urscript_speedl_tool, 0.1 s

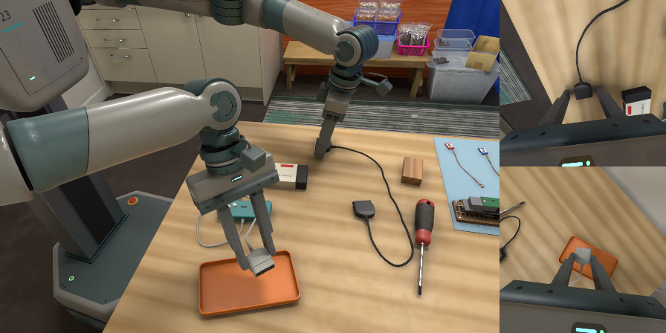R -32 483 312, 17 93 -32, -89 1 -46, 40. L 139 545 670, -18 98 6, -30 0 -95, 66. Camera 563, -6 67 74, 100 9 0

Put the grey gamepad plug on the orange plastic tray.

speedl(in_tool([-0.028, 0.006, 0.056, 0.00, 0.00, 0.00]), a=5) # right
rq_move(199) # right
speedl(in_tool([-0.008, 0.000, -0.068, 0.00, 0.00, 0.00]), a=5) # left
rq_move(124) # left
